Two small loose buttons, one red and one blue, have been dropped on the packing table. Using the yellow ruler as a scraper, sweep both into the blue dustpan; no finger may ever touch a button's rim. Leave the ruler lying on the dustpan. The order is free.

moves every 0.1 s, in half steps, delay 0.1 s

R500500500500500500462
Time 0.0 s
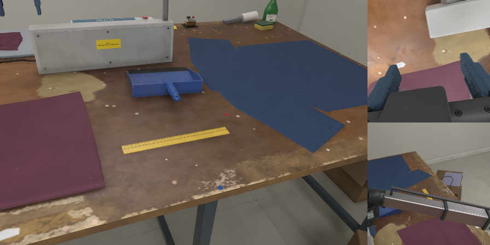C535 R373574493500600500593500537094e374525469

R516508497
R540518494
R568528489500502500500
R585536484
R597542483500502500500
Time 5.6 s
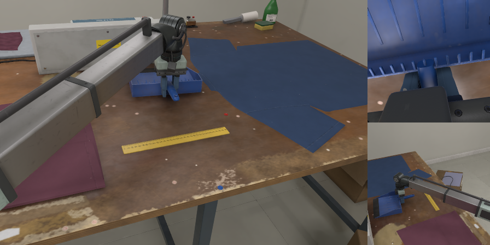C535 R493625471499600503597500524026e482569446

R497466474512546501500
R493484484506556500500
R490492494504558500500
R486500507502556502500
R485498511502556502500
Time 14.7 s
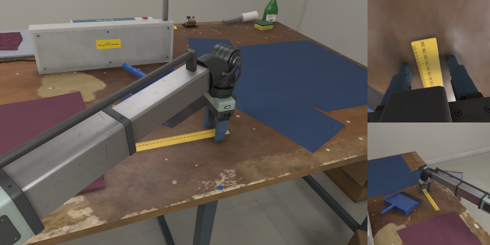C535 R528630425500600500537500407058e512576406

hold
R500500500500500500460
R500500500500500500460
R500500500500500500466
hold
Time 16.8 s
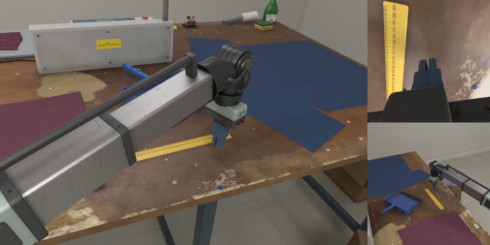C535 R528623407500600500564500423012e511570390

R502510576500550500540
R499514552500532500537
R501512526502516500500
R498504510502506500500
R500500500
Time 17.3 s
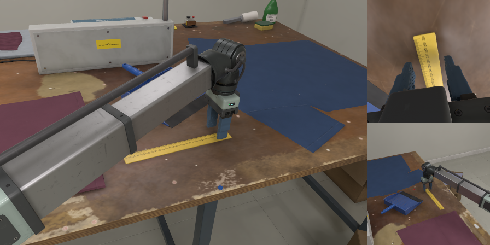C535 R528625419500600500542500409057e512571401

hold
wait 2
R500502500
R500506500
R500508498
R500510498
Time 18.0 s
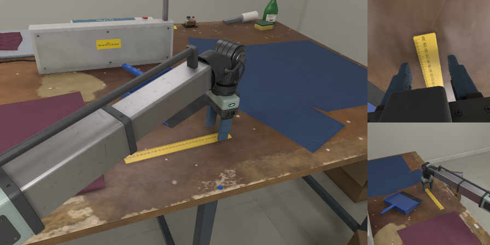C535 R528626419500600500542500409058e512572401

R502510500
R502510500
R502508500500498500500
R500508500
R500510500
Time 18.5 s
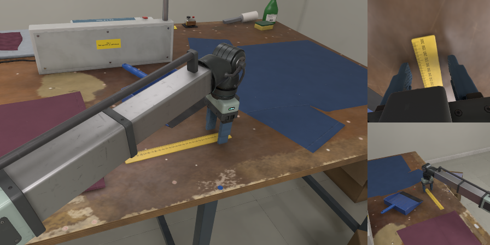C535 R529628419500600500543500410058e512574401

R500508500
R500508500
R500508500
R500508500
R500506500
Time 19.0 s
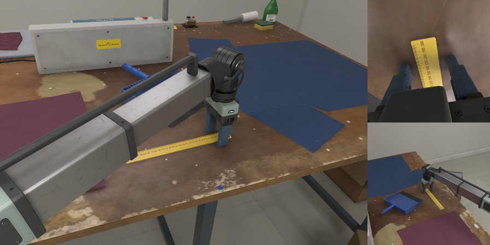C535 R529630419500600500543500410058e512576401

R500500500
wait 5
R500500500500500500460
R500500500500500500460
R500500500500500500460
R500500500500500500460
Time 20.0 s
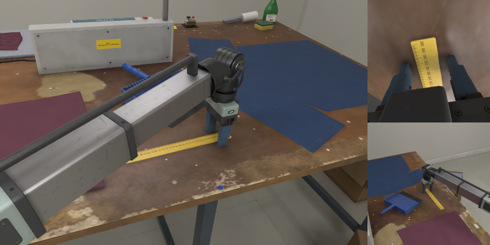C535 R529630419500600500543500410053e512576401

R500500500500500500460
R500500500500500500465
hold
hold
R500492496498498500500
R501470488498494500500
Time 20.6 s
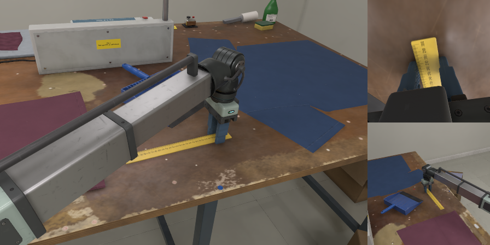C535 R529630419500600500543500410033e512576400

R500458468498482502500
R499464432498460506500
R499480404496444506500
R501492390494436506500
R500498388492434506500
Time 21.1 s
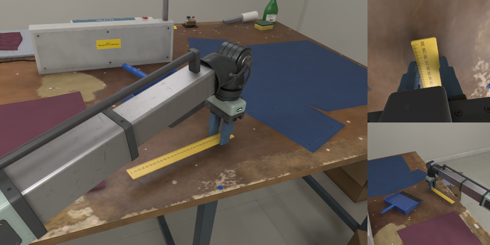C535 R529623404497600497569500427033e513570385

R500500386490434506500
R503500390490436504500
R502498388490434502500
R503500390492434500500
R503500394492436500500
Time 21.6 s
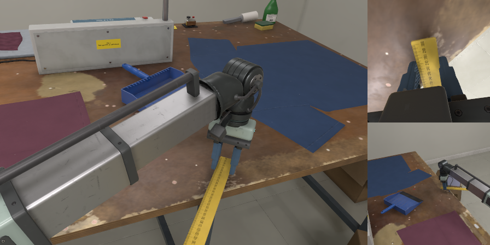C535 R529623374497599488598500479033e511570363

R503504406492444500500
R503510432492460500500
R502514460494476500500
R501510482496488500500
hold
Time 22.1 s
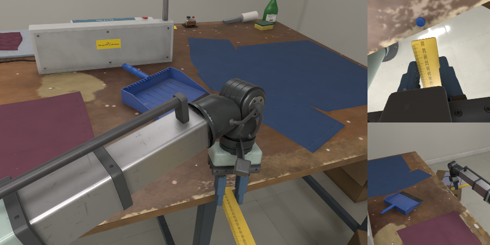C535 R529625356502598483599500515033e508572351

hold
hold
R501512512
R501524524500498498500
R498520538
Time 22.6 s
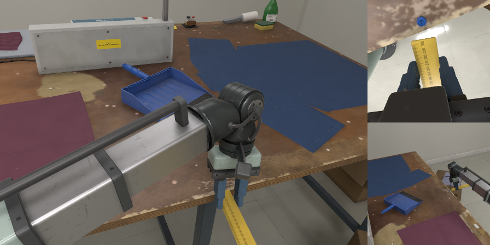C535 R530627358503598482598500518033e508575353

R492508550
R487502567
R486500579
R484500583
R484500585
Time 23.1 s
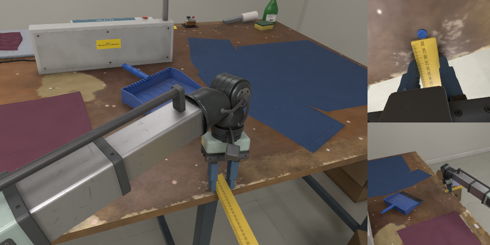C535 R527628375504598482598500518033e506576369

R484500583502500502500
R484500583
R484500583
R484500583
R484500585
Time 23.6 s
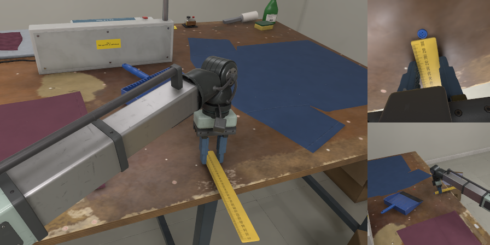C535 R522629397503598483598500518033e504575389

R486500581500498500500
R492500574500486500500
R499500564500476500500
R506500548500468500500
R510500538500464500500
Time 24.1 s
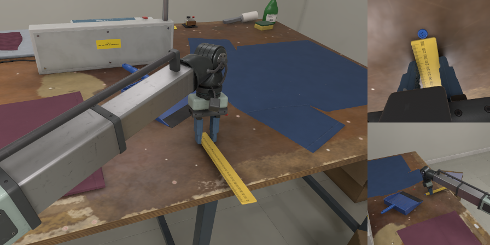C535 R521628415506598483594500533033e502575405

R510500532500462500500
R506500532500462500500
R503500530500462500500
R502500532500460498500
R498500532500460498500
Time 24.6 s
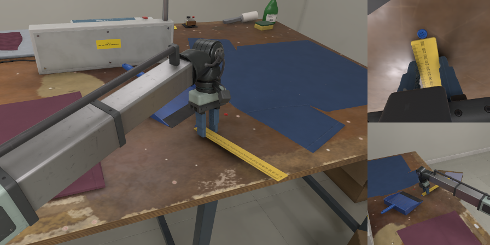C535 R523628423511598486577500563033e501575412

R494500532500464500500
R486500535500474500500
R478500531500484500500
R483500519500492500500
R494500506
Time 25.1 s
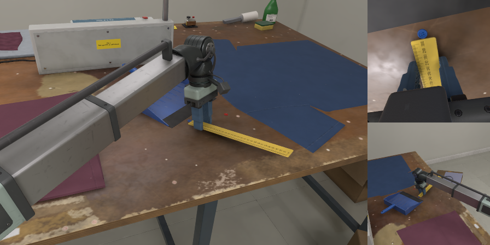C535 R519628431514598489562500578033e497575417

hold
hold
hold
R500502500
hold
R500500500
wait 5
R494500504
R488498509
R488494509
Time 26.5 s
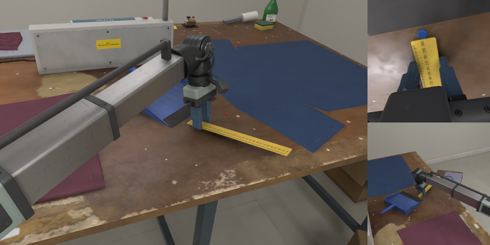C535 R518628432514598489562500578033e496575418

R492492506
R492490506
R492490506
R490492506
R490494508
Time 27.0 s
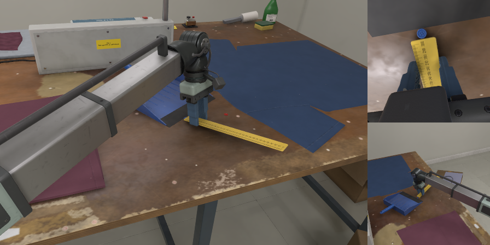C535 R516626433514598489562500578033e494573420

R487496511
R485496513
R483496513
R485496513
R502496498
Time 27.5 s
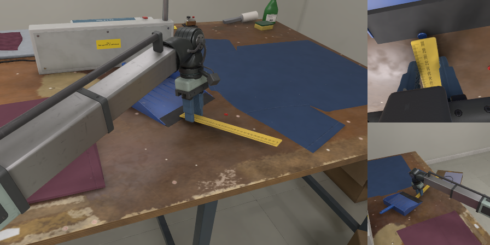C535 R512625436514598489562500578033e491572422

R521498483
R529508479
R523518483
R513514489
hold
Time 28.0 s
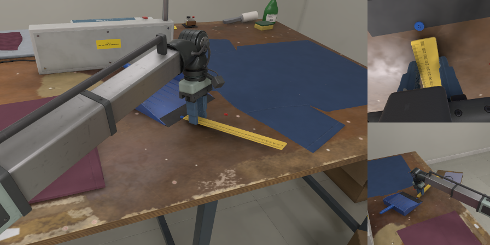C535 R517627433514598489562500578033e495574419

hold
hold
R494504504
R489508511
R485506513
R483502515
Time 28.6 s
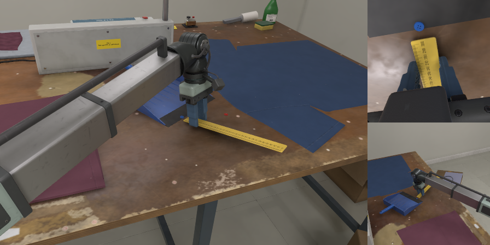C535 R516628434514598489562500578033e493575420

R465496528
R448490543
R438488549
R446490545
R481494517
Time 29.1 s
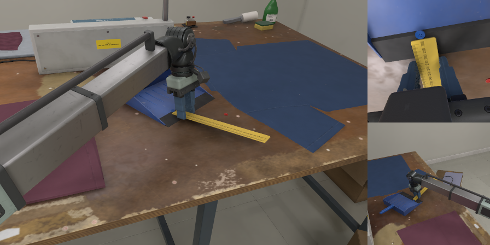C535 R504626443514598489562500578033e483573429

R517494485
R525496479
hold
hold
hold
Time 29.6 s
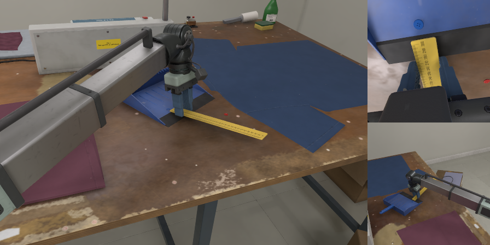C535 R506625442514598489562500578033e485572427

hold
R492500504491500488500
R484500507485500479500
R484502509487500483500
R486502509
R469502526
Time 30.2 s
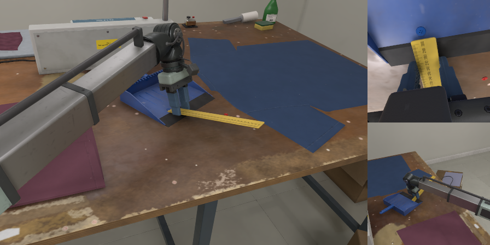C535 R503626444524595482562500578033e477574433

R452498540
R462490532
R492482508
R528486495502500502500
R556494489502500504500
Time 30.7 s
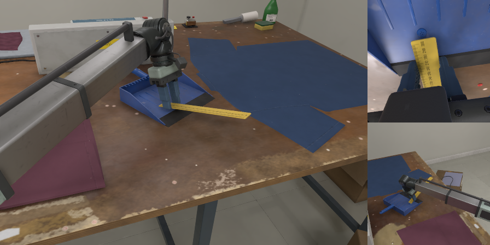C535 R496624449524595481562500578033e472573438

R583498486502500504500
R599498485504502504500
R609498483504502506500
R609500483504502506500
R611500483504502504500
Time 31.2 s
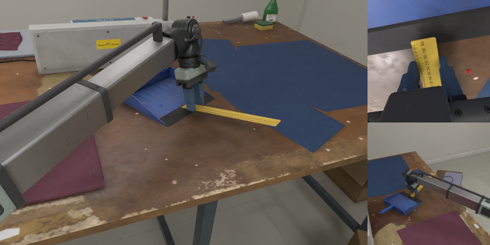C535 R521623445519597484563500578033e500571433

R605500483504500504500
R605500483504500504500
R599502483504502504500
R575508486502502504500
R552512491502500502500
